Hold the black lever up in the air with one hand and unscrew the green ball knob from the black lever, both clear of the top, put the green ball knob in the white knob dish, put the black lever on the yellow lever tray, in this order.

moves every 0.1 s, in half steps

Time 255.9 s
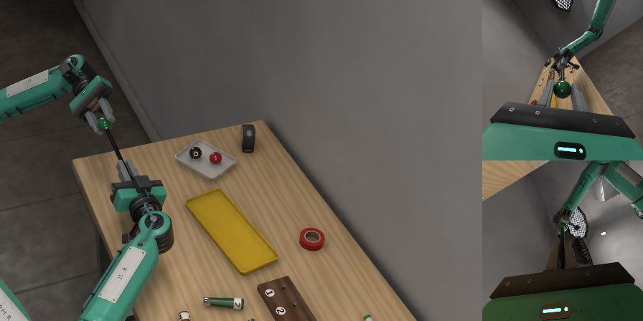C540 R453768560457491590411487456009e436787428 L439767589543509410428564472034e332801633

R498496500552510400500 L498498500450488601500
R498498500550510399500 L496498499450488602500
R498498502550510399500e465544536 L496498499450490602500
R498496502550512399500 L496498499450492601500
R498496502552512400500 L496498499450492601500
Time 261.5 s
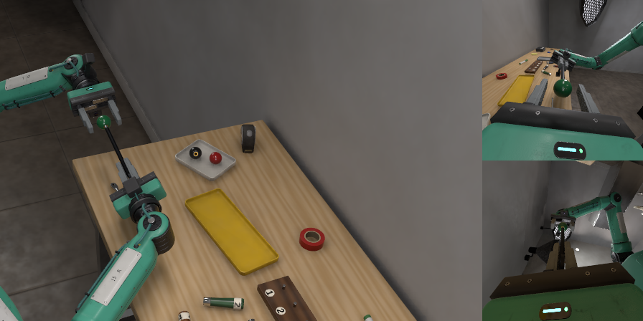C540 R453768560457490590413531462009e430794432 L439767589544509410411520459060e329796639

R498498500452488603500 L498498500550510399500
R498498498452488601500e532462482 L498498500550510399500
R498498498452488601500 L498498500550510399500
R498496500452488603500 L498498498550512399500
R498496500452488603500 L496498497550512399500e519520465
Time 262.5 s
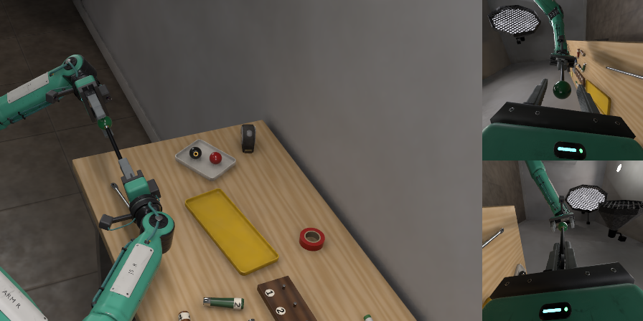C540 R453768560457490590483403482009e445773423 L439766589543509410520596520060e334805625

hold
hold
R496498499502500500500
L498498502500500500460
L495498503500500500460
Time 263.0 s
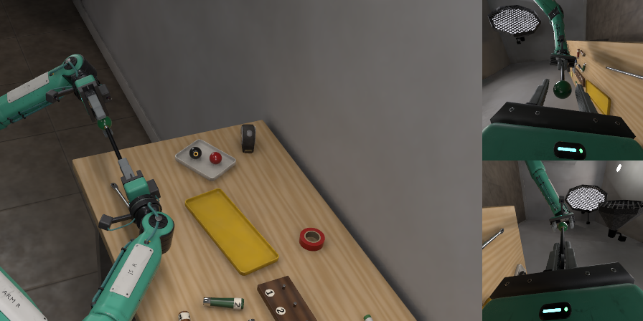C540 R453768560457490590484403482009e445773423 L439766589543509410520596520043e334805625

R498496500512502478500 L495498503488498522460
R498496500530506437500 L496498501470494561466
R498496500546510409500 L498498502457492589500
R498498500550510399500 L498498502451490599500
R498498500552510400500 L496498501450490601500e492490519
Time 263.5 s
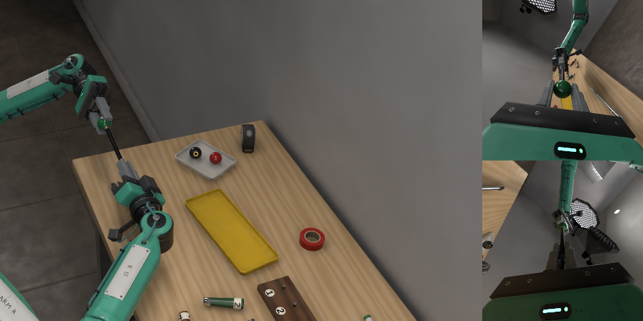C540 R453768560457492590427444460009e442779425 L439767589543510410456589488034e333802630

R496496499552510400500 L496496501450488601500
R496496499552512400500 L498498500450488601500
R496496499552512398500 L498498500448488600500
R498498500552510398500 L498498500448490600500
R498498502550510398500e465548536 L498498502450490601500
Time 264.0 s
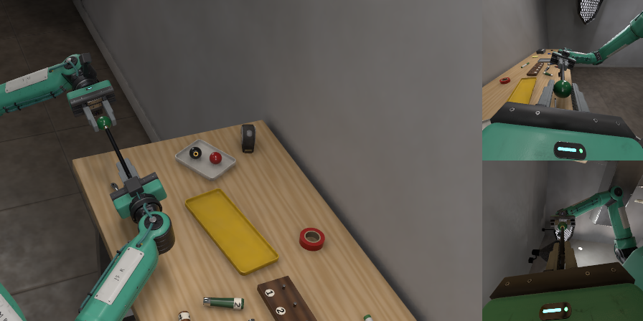C540 R453768560457491590417543464009e433791430 L439766589544508410410507457034e330798636

R498498502550512399500 L498498500452490601500
R496496499552512400500 L496498499452492601500
R498496500552510400500 L496498497450492602500
R498496500550510398500 L496498497450492602500e497478526
R498496502552512398500 L496498499450492601500
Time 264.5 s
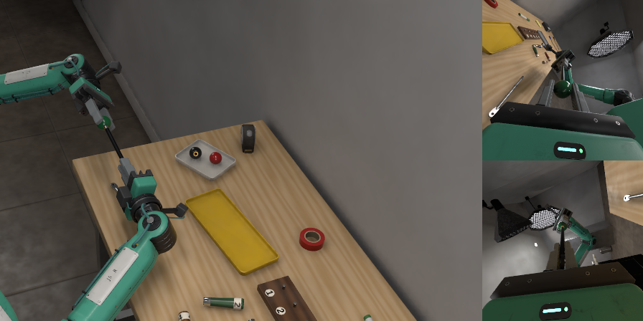C540 R453768560456491590489599504009e425800438 L439766589543509410452418468034e328792645

R498498502552512400500 L496498499450492601500
R498496502552512400500e467530543 L496498497450490601500
R498496500552512400500 L496498497452490601500
R498496500552512398500 L498500498452490601500
R498498502552512398500 L498500498452490603500
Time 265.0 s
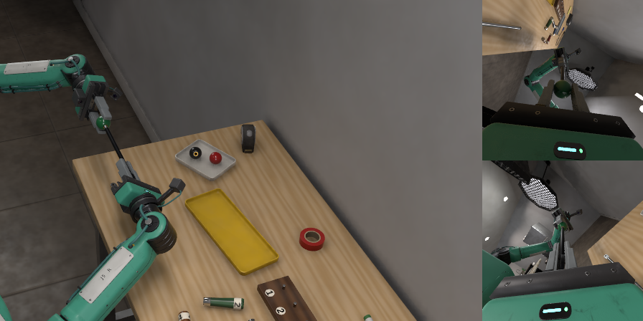C540 R453768560457491590572557540009e418807447 L439766589544508410540409512034e326784653

R498498502552512398500e474520540 L498500498452490603500
R498496502552512400500 L498498498452492601500
R496496501550512399500 L498498498452492601500
R496496501550512398500e481514537 L498498498452490601500
R496496499552510398500 L498498498452490601500
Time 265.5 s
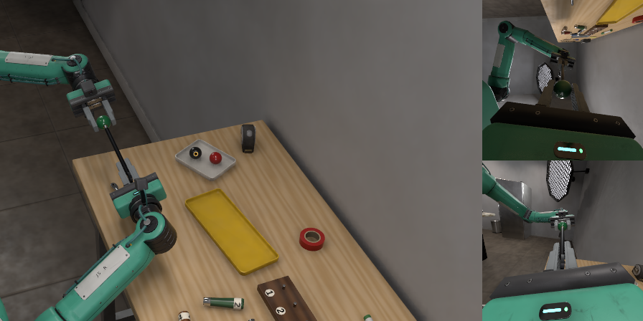C540 R453768560457491590584458536009e412811455 L439766589543509410590489542034e325773660

R496496501552510398500 L498498498452490601500e505466519
R496498501552510398500 L500498498452488601500
R496498501550510398500 L500498498452488601500
R496496499550512399500e486508532 L500498498452488601500
R496496499550510398500 L500498498450488602500
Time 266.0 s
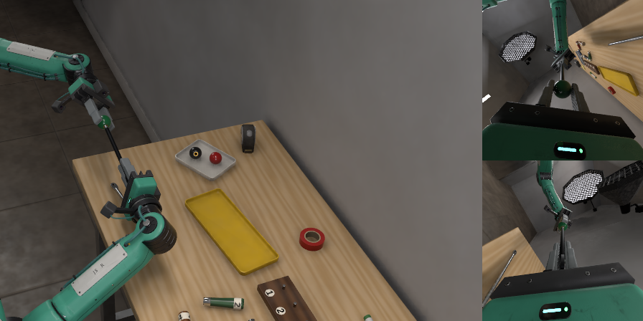C540 R453768560457490590522403500009e407814463 L439766589543509410559572535034e326763666

R496496501540508420500 L500498498462490580500
R496496501522502459500 L500498498482496539500e506476509
L499498496
hold
hold
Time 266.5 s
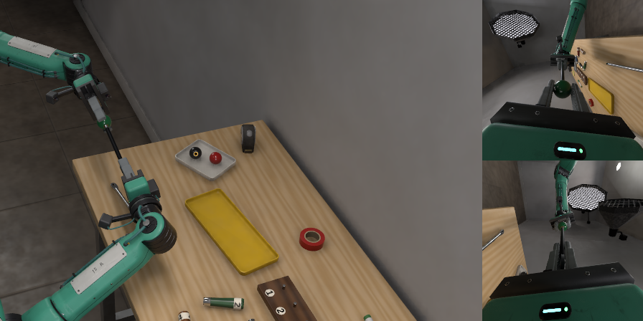C540 R453768560458490590485403483009e406814465 L439766590543509410527594523034e327757668

L498498498500500498526
R496496499497498507500 L498498502501500496500e504492503
R498496498482496539500 L498498502510502478500e504492503
R498496498465492575500 L498498500520504457500
R498498498458490592500e511496484 L498498498527506446500
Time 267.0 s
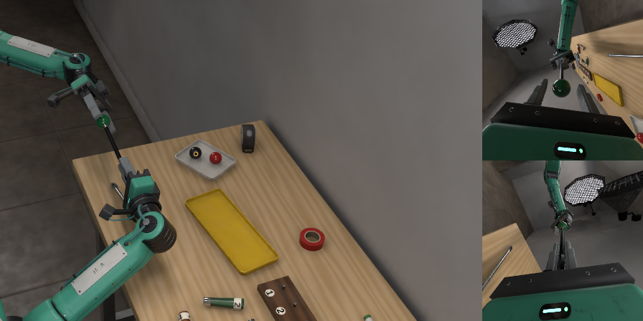C540 R453768560457490590522402500009e407814463 L439766590544509410546584530060e326757669

R498498498456490593500 L498498498527506444500
R498498498455490595500 L498498498527506446500
R498498498455490595500e514492480 L498498498527506446500
R499498496456490593500 L498498498527506446500
R498498498456490593500 L498500498527504446500
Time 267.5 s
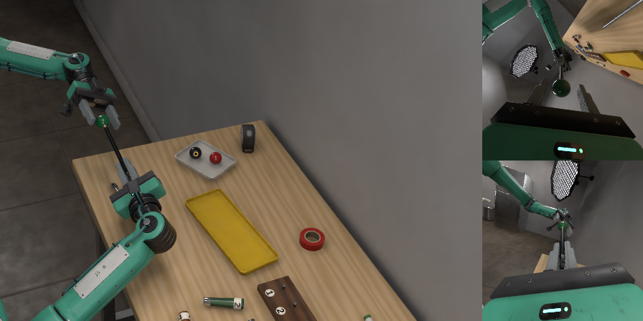C540 R453768560457490590584459536009e411812457 L439766590543509410580542543060e326762666

R500498498455490595500 L498498498527504446500
R498498498455490595500e516490479 L498498498527506446500
R498498498455490595500 L498498498527506446500
R498498498455490595500 L498500498527506446500
R498498498456490593500 L498498498527506446500
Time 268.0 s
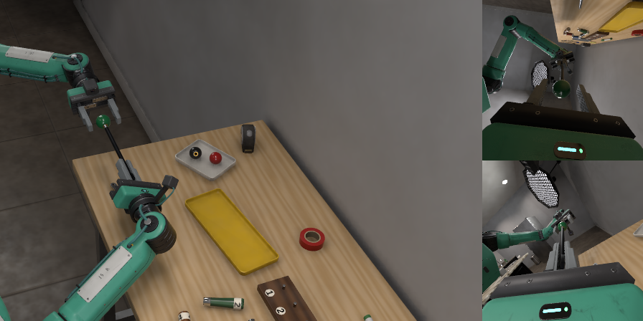C540 R453768560457490590575552541009e416809450 L439766590543509410590487542060e325768663

R498496498456490593500e523484476 L498498498527504446500
R498496498456490593500 L498498498527504446500
R498498498455490595500 L496498497525506446500
R498498498455490595500 L498496498525506446500
R498498498455490595500e525478474 L498498498527506446500
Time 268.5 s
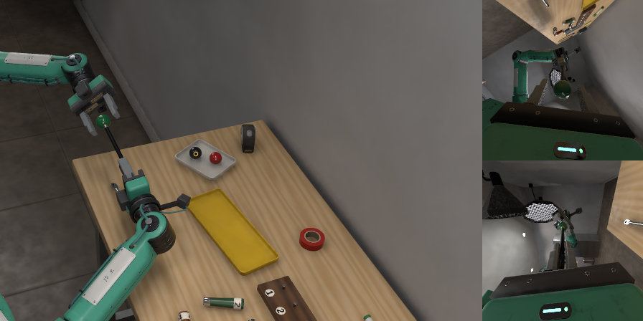C540 R453768560457490590510598516009e422804441 L439766590543508410575442531060e325774660

R498498498456490593500 L498498500527504446500
R498498498456488593500 L498500500527504446500
R498498498456488593500 L498498498527506446500
R500498498453490595500e529470477 L498498498527506446500
R500498498453490595500 L498498498527506446500
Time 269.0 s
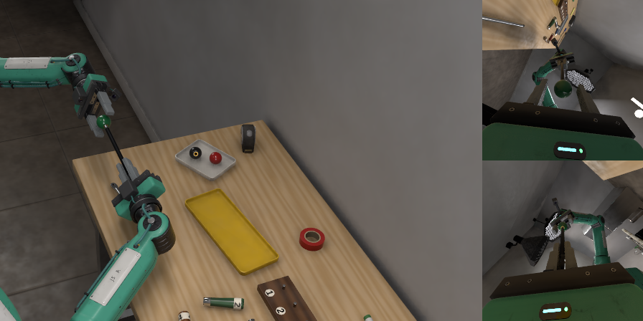C540 R453768560457490590426561471009e429796434 L439766590543509410533406506060e325779656

R498498500456490593500 L498498498527506446500
R496498499456490593500 L498498500527504446500
R498498498459490588500 L498498500524504450500
R498496498473494556500 L496498499514504468500
L498498498
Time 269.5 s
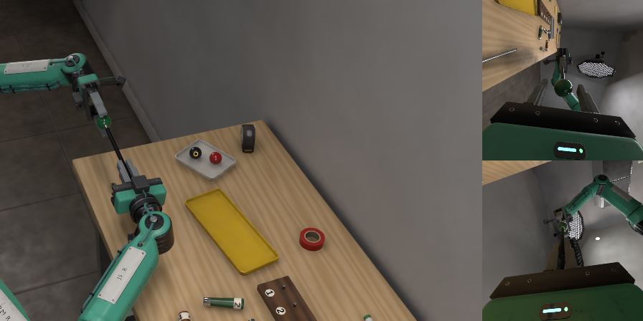C540 R453768560457491590410491456009e436787428 L439766590543509410494401488060e326784653

hold
R498498500502500500500
hold
L498498500500500500460
L498498500500500500460
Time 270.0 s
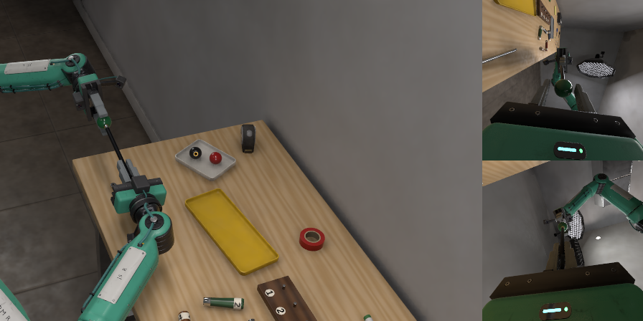C540 R453768560457490590411491456009e436787428 L439766590543509410495401488050e326784652

L498498500500500500460
L496498499500500500490
L496498499500500500490
L498498500500500500490
hold
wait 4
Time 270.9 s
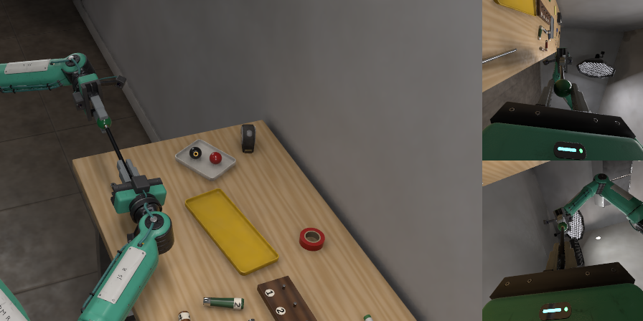C540 R453768560457490590410491456009e436787428 L439766590543509410495401488034e326784652

R496498497500500500517
hold
hold
R498498500
R504500489499498506500
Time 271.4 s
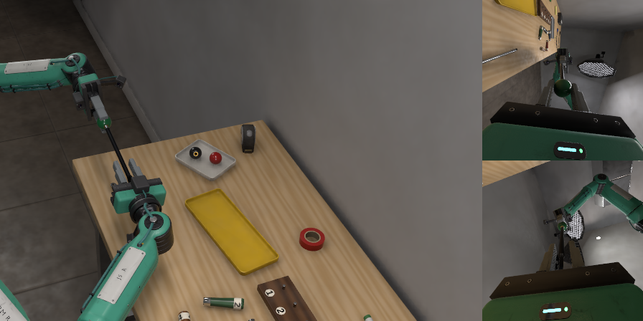C540 R453768560457490590410490457026e436787427 L439766590543509410495401487034e326784653

R512504470493498515500
R519506453490498520500
R522506447489498524500
R518506459492498519500
R508502481496498509500
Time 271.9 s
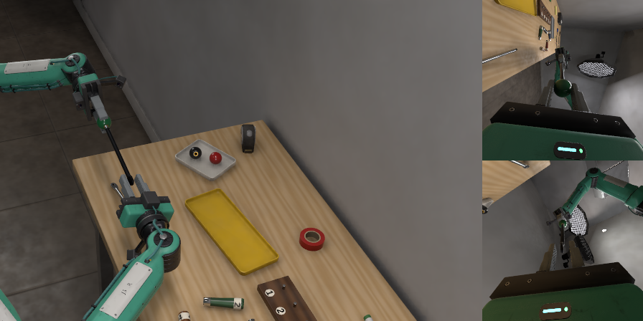C540 R458770549457490590415472456026e435783420 L439766590543509410495401487034e326784653

hold
hold
hold
R498498500500500500474
hold
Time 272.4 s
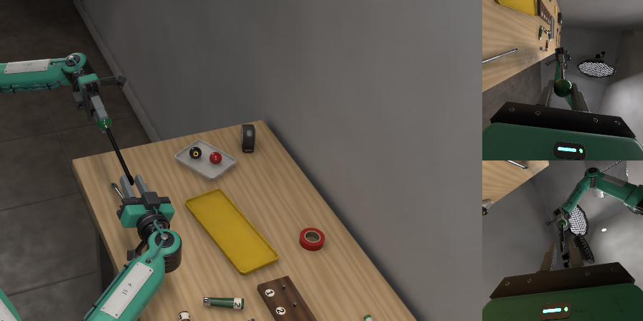C540 R458770550457490590415471456014e435783420 L439766590543509410495401487034e326784653

hold
hold
R496498499501500496500e495508505
R496498499516504468500 L498498498491498517500
R496500499533508431500 L498498500480494541500
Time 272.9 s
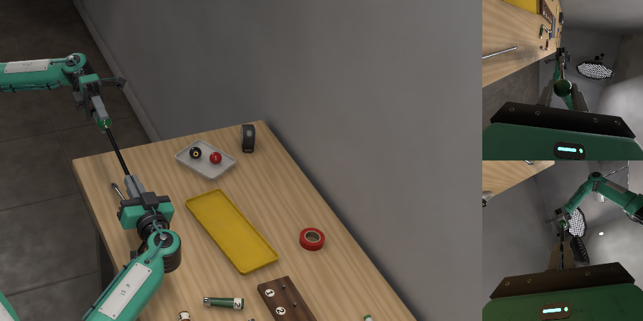C540 R458770549457490590411488456005e434784420 L439766590543509410504400491034e326783653

R498498500544510409500 L498498500473494554500
R498498500547510405500 L496498499471494556500
R498498500547510405500 L498498500471494556500
R496498499547510403500e468546539 L498498500473494556500
R496496499547510403500 L498498500473496556500
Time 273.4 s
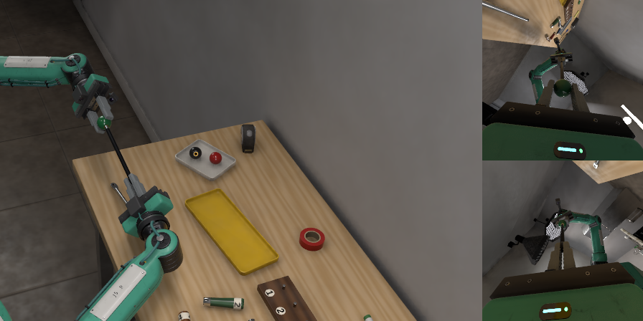C540 R458770549458490590438575479005e427795427 L439767590544509410552417517034e325778657

R496498499547510403500 L496496499473496556500
R496498499547508403500 L498498498473496556500e504484509
R496498499547508403500 L498498498473496556500
R498498502547510403500 L498500500475496556500
R498498502547510405500 L496500499475496556500
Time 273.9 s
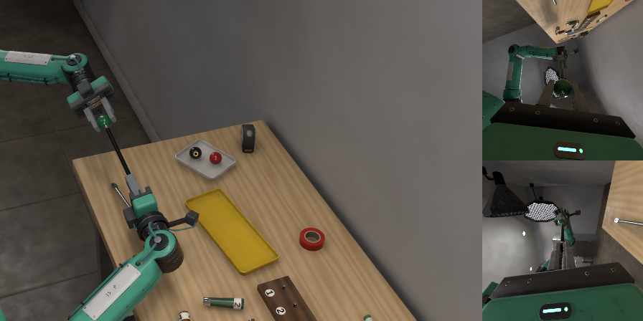C540 R458770549457490590520596520005e419803436 L439766590544509411584459537034e325773661

R498496500547510405500e479528545 L496498497473496556500
R498496500547510403500 L496498497473496556500
R498496500547510403500 L496498497473496556500
R498496500549510403500 L498498498473498556500
R496498499548510405500 L498498498473498556500
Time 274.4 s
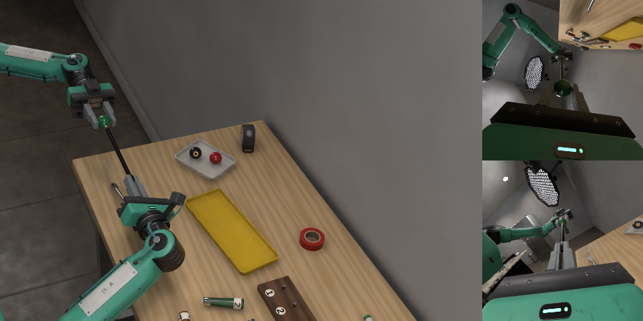C540 R458770549457491590585531544005e414809446 L439766590544508411588516545034e325767664

R496498501548510405500e479518545 L498498498473496556500
R496496501549510403500 L496498497473496556500
R496496501549510403500 L499498496473496556500
R498496500547510405500 L499498496473496556500
R498498500547510405500e489508539 L499498496473496556500
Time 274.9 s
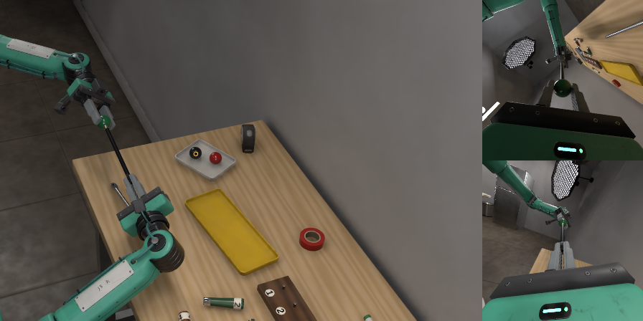C540 R458770549458490590574439528005e409813455 L439766590544509410564567538034e326760668

R496496501547510403500 L499498496473496556500
R496498501547510403500 L498498498471496556500
R496498501547510403500 L499498496471494556500
R498498500547508405500e491504535 L499496496473494554500e510470510
R498496500533506435500 L496496501483496537500e506466511
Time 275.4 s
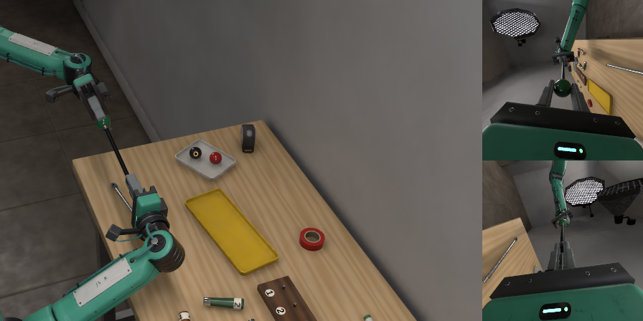C540 R458770549457490590507401492005e405815463 L439766590543509410525595521034e327753670

R496496501513502472500 L494496511
R496498499 L494498511e497490504
Le500494502
hold
hold
hold
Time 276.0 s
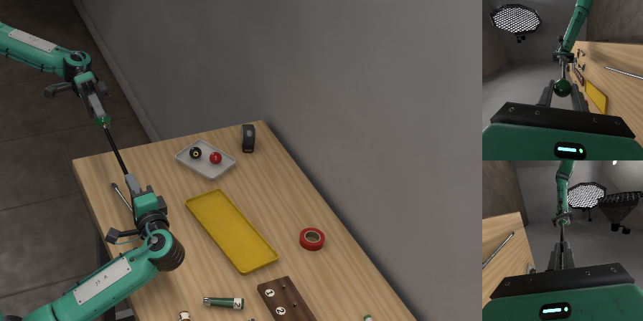C540 R458770550457490590494401487005e405815464 L438766592543509410518597518034e326749671

hold
hold
R501498496
hold
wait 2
L486496520
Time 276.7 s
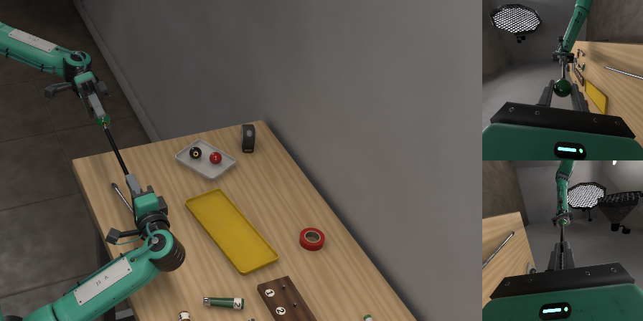C540 R458770549457490590495401487005e405815464 L438766592543509410518597518034e326749671

R498496498499500506500 L479494537503500493500
R496496499485496534500 L482494531520504459500
R496498499470492563500 L492496509537508424500
R501500496462492580500 L498498498547510405500
R501498496462492582500 L501498496547510401500
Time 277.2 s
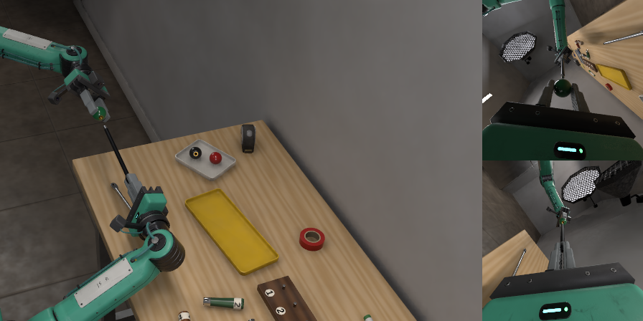C540 R458770550457490590533406506005e407814460 L435766598543509410560572536034e321753671

R498498498462490582500e509494483 L500498498547510401500
R498498498462490582500 L498498498547510401500
R498498498460492582500 L498498498549508401500
R498498498460492582500 L498498498549508401500
R498498498462492582500e512492478 L498498498549510401500
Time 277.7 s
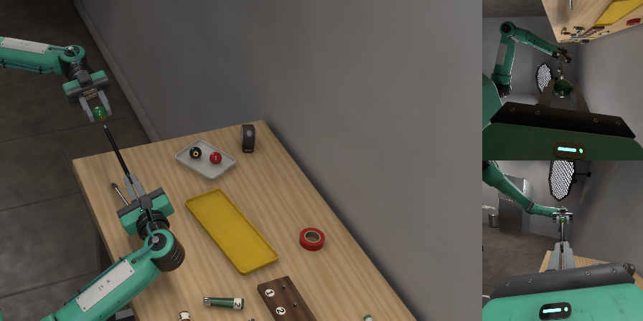C540 R458770549457491590584461536005e410812453 L435766598543509410589480541034e320763667

R500498498465492579500 L498498498547510401500
R513500498473496548500 L498498498547510401500
R527500497483498515500 L498498498547510401500
R545500496486500497500 L498498498549510401500
R560502497485500491500 L498500498547510401500
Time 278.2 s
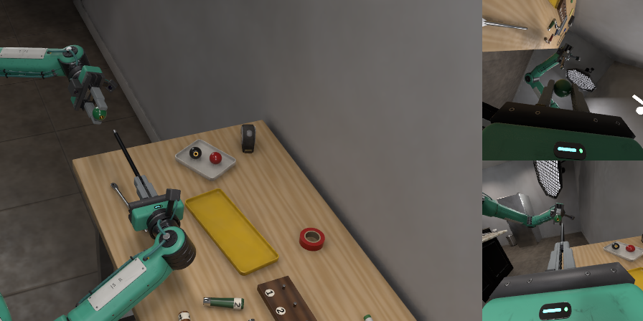C540 R466771549457498590590501543005e417808450 L435765598543509410526404503034e320773661

R572504495482502488500 L498498498548510399500
R580506495478502490500e572458508 L500498498546508407500
R582504495476502489500e573452512 L508502500533502443500
R584504496476502487500 L518508501522494482500
R584504496476502487500 L534514504520484504500
